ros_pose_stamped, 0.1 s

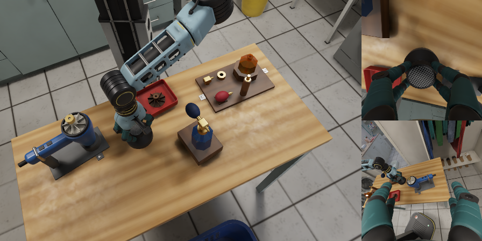R 415 -280 411, 58 56 -60, 44 -83 -34, 112, tips 19 -66 131, 19 66 131, -19 66 131, -19 -66 131. L 505 164 116, 1 0 -100, 72 -69 1, 36, tips 19 25 130, 19 -27 131, -19 -28 131, -19 26 131. Base. Camera 833 353 824, -46 -6 -89, -7 100 -4
right_pose: {position: {x: 0.4147, y: -0.2805, z: 0.4113}, orientation: {x: -0.881, y: -0.145, z: -0.371, w: 0.255}}
right_gripper: {position: 0.1117}
right_thumb: {thumb_x: 0.0186, thumb_y: -0.0658, thumb_z: 0.1312}
right_index: {index_x: 0.0186, index_y: 0.0657, index_z: 0.1312}
right_middle: {middle_x: -0.0186, middle_y: 0.0657, middle_z: 0.1312}
right_ring: {ring_x: -0.0186, ring_y: -0.0657, ring_z: 0.1312}
left_pose: {position: {x: 0.5055, y: 0.1642, z: 0.1155}, orientation: {x: 0.921, y: 0.391, z: 0.002, w: 0.002}}
left_gripper: {position: 0.0358}
left_thumb: {thumb_x: 0.0193, thumb_y: 0.0250, thumb_z: 0.1300}
left_index: {index_x: 0.0186, index_y: -0.0269, index_z: 0.1309}
left_middle: {middle_x: -0.0186, middle_y: -0.0277, middle_z: 0.1309}
left_ring: {ring_x: -0.0186, ring_y: 0.0261, ring_z: 0.1306}
base: {forward: 0.0000, left: 0.0000, turn_left: 0.000}

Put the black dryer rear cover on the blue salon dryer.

right_pose: {position: {x: 0.4148, y: -0.2805, z: 0.4113}, orientation: {x: -0.881, y: -0.145, z: -0.371, w: 0.254}}
left_pose: {position: {x: 0.5056, y: 0.1614, z: 0.1860}, orientation: {x: 0.860, y: 0.511, z: -0.002, w: 0.002}}
left_gripper: {position: 0.0208}
left_thumb: {thumb_x: 0.0185, thumb_y: -0.0001, thumb_z: 0.1200}
left_index: {index_x: 0.0186, index_y: 0.0120, index_z: 0.1122}
left_middle: {middle_x: -0.0186, middle_y: 0.0116, middle_z: 0.1122}
left_ring: {ring_x: -0.0186, ring_y: -0.0112, ring_z: 0.1124}
